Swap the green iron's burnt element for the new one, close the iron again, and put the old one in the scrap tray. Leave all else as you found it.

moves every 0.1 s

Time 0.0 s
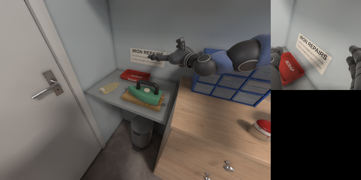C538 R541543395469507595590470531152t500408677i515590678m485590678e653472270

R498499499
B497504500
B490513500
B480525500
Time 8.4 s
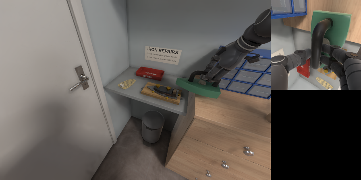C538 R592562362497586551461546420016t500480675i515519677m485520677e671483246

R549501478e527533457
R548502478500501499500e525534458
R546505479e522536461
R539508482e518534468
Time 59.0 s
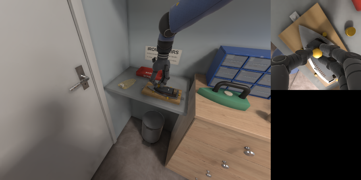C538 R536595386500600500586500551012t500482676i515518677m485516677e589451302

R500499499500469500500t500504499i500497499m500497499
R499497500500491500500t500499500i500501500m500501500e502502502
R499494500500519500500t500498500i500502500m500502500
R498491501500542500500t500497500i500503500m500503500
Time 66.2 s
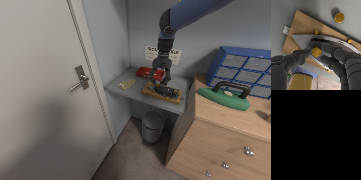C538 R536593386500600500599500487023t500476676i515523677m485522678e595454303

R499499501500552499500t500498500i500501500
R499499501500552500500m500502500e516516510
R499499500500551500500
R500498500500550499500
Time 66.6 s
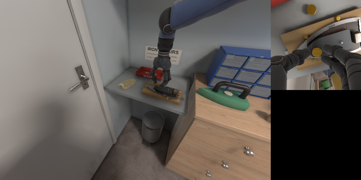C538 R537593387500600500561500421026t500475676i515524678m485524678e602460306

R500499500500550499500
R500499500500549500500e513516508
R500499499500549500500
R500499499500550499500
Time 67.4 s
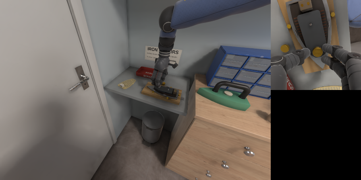C538 R538593387500600500425500434026t500475676i515524678m485524678e614473312

R499499498500549499500
R499499497500549499500e508514507
R499499498500549500500
R499499498500549500500e507513506
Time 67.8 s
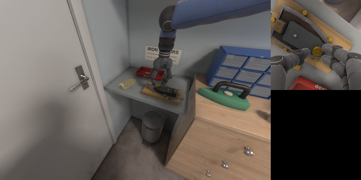C538 R538593386500600500400500493026t500475676i515524678m485524678e618479315

R499499498500549500500
R498499498500548500500
R498501498500547500500e505514507
R498503498500547499500
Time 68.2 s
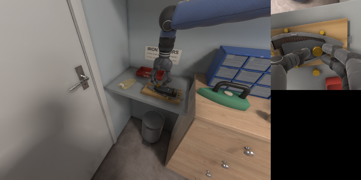C538 R538593386500600500426500568026t500475676i515524678m485524678e620485317

R497503498500547500500t500504500i500492500m500492500e504514507
R498504498500547500500i500491500m500490500
R498503499500540500500t500504500i500496500m500496500
R499502499500522500500t500504500i500502500m500501500
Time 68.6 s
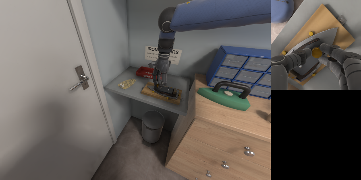C538 R537595386500600500480500598017t500479676i515519678m485518678e622490320

Rt500504500
Rt500504499i500495499m500495499
Rt500510496i500486496m500488497
R499499500500492500500t500512495i500484495m500487496
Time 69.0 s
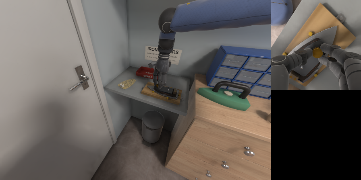C538 R537595385500600500481500598014t500481676i515520678m485517678e623491320

R499499500500473500500t500513494i500485495e496493498
R500498499500458500500t500515493i500484494m500489496
R500498499500452499500t500513494i500487495m500491496e494489496
R500498500500451500500t500515493i500484494m500488495
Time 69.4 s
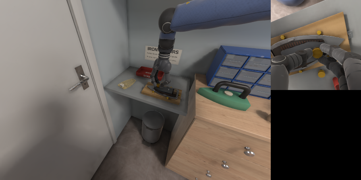C538 R538595386500600500427500568013t500482676i515518678m485516677e621487318

R500498500500450500500t500518492i500482493m500487495e494489496
R500498500500450500500
R499498500500451499500t500517492e492487496
R499498500500451500500
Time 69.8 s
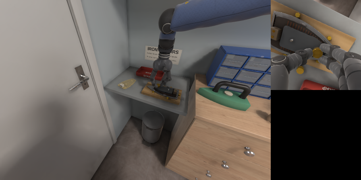C538 R538595386500600500400500510012t500482676i515518678m485516677e618482316

R499498500500451500500e492488496
R499498500500451500500
R499498500500451499500e489487496
R499498500500450500500
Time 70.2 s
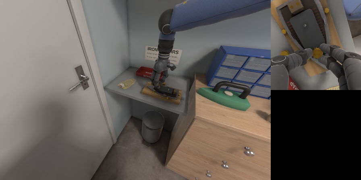C538 R537595387500600500426500433012t500482676i515518678m485516677e615476314

R499498500500450500500e490487495
R499498500500451500500
R499498499501451500500e488486494
R499498499501451500500
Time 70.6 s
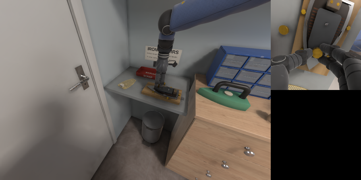C538 R537595387500600500491500400012t500482676i515518678m485515677e610470312

R499498499500451500500
R499498499500450500500e486486494
R499498499501449500500
R499498499501449500500
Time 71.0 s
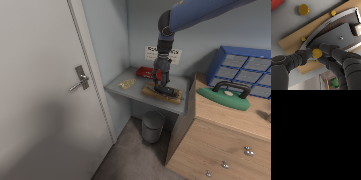C538 R536595387500600500562500421012t500481676i515518678m485515677e604463309

R499498499500448500500e484486493
R499498499500448500500
R499498499500449500500e483486493
R500498499500449500500
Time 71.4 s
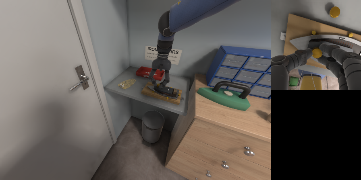C538 R536595386500600499599500487012t500481676i515518678m485515677e597457305

R500498499500448501500e483486492
R500498499500448501500
R500498499501449500500
R500498499501454500500t500512495i500489496m500493497
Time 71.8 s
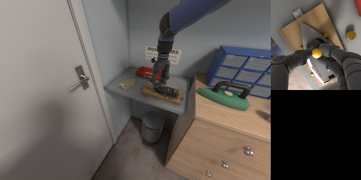C538 R537595386500600500580500560012t500481676i515517678m485515677e589451301

R499498499500471500500t500503499i500497499m500498499
R499496499500493500500t500499500i500501500m500501500e504503502
R499493500500522500500t500498500i500502500m500502500
R498490500500543500500t500497500i500503500m500503500
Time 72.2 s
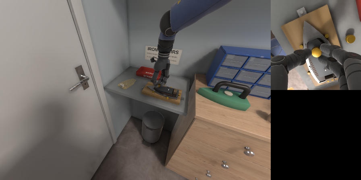C538 R537593386500600500584500555017t500478676i515519678m485517677e590451301

R497492500500551500500t500497500i500504500m500504500
R497497501500552500500m500505500e518515511
R499499502500552500500m500505500
R499500501500552499500t500499500i500502500
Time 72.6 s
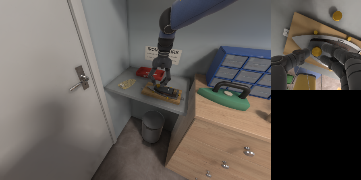C538 R536592386499600500599501489024t500476676i515523678m485521677e598456304

R499500500500551499500t500499500e514516510
R499499500500550500500
R499498500500550500500
R500499501500550499500e512516510
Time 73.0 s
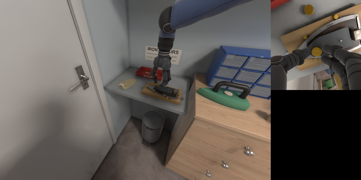C538 R537592387499600500556500417026t500475676i515524678m485523677e605463308

R500499501500549499500
R499499500500549500500e512515508
R500499499500549500500
R501499499500549499500
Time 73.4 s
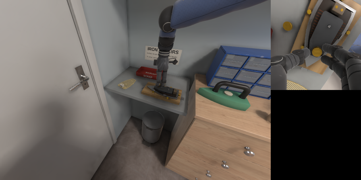C538 R537592387500600500485500401026t500475676i515524678m485523677e610469311

R501499499500550499500e510515508
R499499499500550500500
R499499499500549500500e510515507
R500500498500549500500
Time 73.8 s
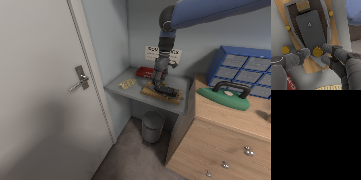C538 R538592387500600500422500438026t500475676i515524678m485523677e615475313

R500499498500549499500
R500499498500549499500e507514507
R499499498500548500500
R498499497500548500500e507512505
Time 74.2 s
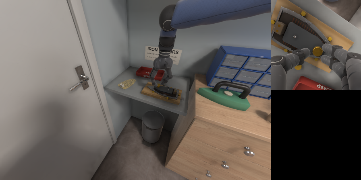C538 R538593386500600500400500506026t500475676i515524678m485523677e619481316

R499499498500547500500
R498499498500547500500
R498502498500547500500e505514507
R498503498500547499500t500502500i500498500m500499500
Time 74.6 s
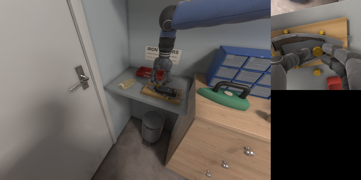C538 R538593386500600500423500564026t500475676i515524678m485523677e621486318

R497503498500547500500t500504500i500495500m500491500
R497504499500548500500e505516507
R499503499500537500500t500504500i500495500m500496500e502510505
R498501499500518500500t500504500i500501500m500501500
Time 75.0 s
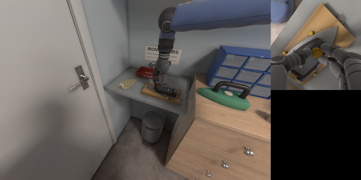C538 R537595385500600500478500598017t500479676i515520678m485517678e623491320

Rt500504500i500501500
Rt500503499i500496499m500496499
Rt500509496i500489497m500490497
R499499500500489500500t500513494i500486495m500486495e494487495
R500499499500471500500m500488496e490477491
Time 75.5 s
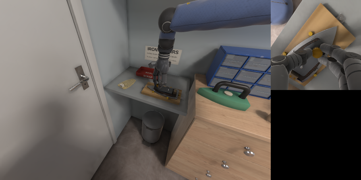C538 R537595385500600500480500598014t500481676i515519678m485516677e622489320

R500499499500459500500t500515494i500487495m500489496
R500499500500453500500t500516493i500485494m500487495e494488495
R500499500500451500500t500519492i500483494m500485494
R500499500500450500500e493488495
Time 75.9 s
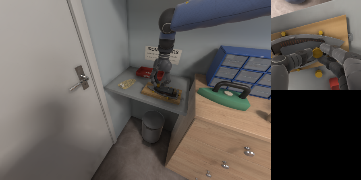C538 R538595386500600500421500561012t500482676i515518678m485515677e619482317

R500499500500451500500t500518492
R499499500500452500500e492489496
R499499500500454500500
R499499500500455499500e495496500
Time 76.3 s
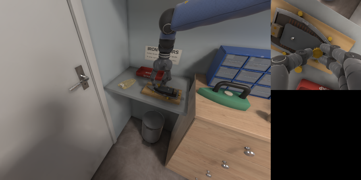C538 R538595386499600500400499494012t500482676i515518678m485516677e616477314

R499499500500454499500
R499499500500452500500
R499499500500451500500e491488495
R499499499500450500500
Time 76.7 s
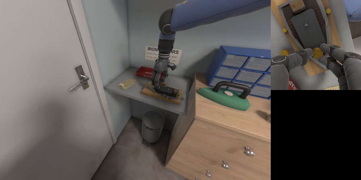C538 R537595387500600500428500431012t500482676i515519678m485516677e613473313

R499499499500450500500
R499499499500451500500e488487495
R499499499500451500500
R499499499500450500500
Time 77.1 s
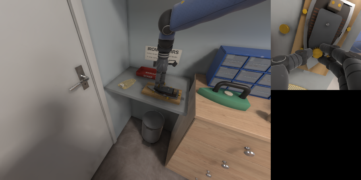C538 R537595387500600500494499400012t500482676i515518678m485515677e608467310

R499499499501450500500e486486494
R499499499501449500500
R499499499500448500500
R500499499500448500500e484486493
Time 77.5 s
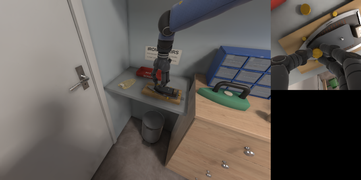C538 R536595387500600500565500424012t500482676i515518678m485515677e601461308

R500499499500448500500
R500499498500449500500
R499499498500448500500e483487492
R500498499500448501500
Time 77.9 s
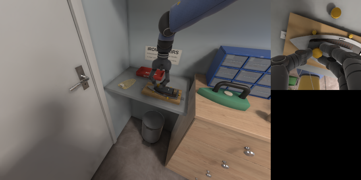C538 R536595386500600499600500491012t500482676i515518678m485515677e593454304

R500497499500448501500e481487492
R500497498501449500500
R500496498501451500500
R500495499500468500500
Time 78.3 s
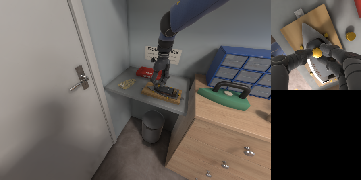C538 R537594386500600500578500562012t500482676i515518678m485515677e585448299

R499495499500488500500e501501501
R499497500500498500500e506504503
Re504504503
hold
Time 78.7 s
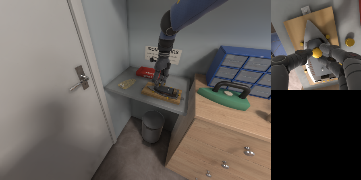C538 R537593386500600500571500571012t500482676i515518678m485515677e586448299

hold
hold
hold
R497494501501506500500e512506504
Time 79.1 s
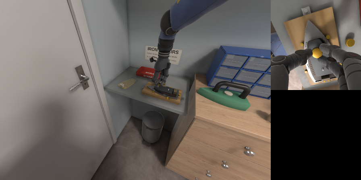C538 R537593386500600500572500570012t500482676i515518678m485515677e586448299

R495489504503515501500e523510505
R492490509507528502500e541523511
R489493512510539504500e558542521
R490496514511543506500e554545523
